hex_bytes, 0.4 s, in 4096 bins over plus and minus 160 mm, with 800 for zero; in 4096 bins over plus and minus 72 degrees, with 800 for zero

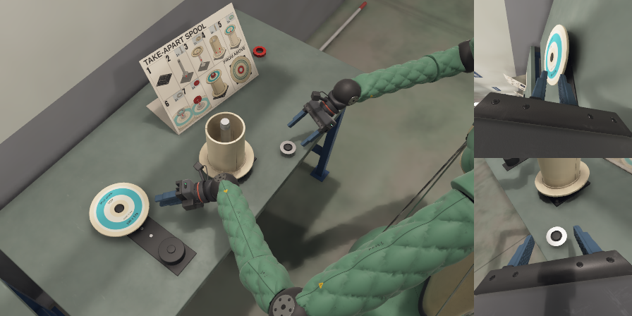R 201 1174 848, -72 60 -36, -44 0 90, 78. L -240 1176 596, -95 31 -5, 31 95 1, 22. Camera 1258, 0 84 54, 100 1 0

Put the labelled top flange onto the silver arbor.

8008008008008008004AF7F68B4914800800800CBD
